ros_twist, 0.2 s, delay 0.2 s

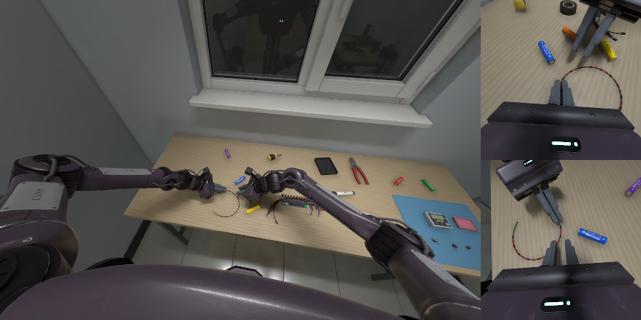R 487 73 45, 13 66 -74, 98 -20 -1, 16. L 496 157 18, 26 -72 -64, -94 -34 0, 3. Camera 131 13 711, 63 10 -77, 16 -99 0

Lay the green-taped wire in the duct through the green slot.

right_twist: {linear: {x: 0.014, y: 0.070, z: -0.054}, angular: {x: 0.00, y: -0.03, z: 0.01}}
right_gripper: {position: 0.016}
left_twist: {linear: {x: 0.001, y: 0.002, z: -0.001}, angular: {x: 0.00, y: 0.00, z: 0.00}}
left_gripper: {position: 0.004}
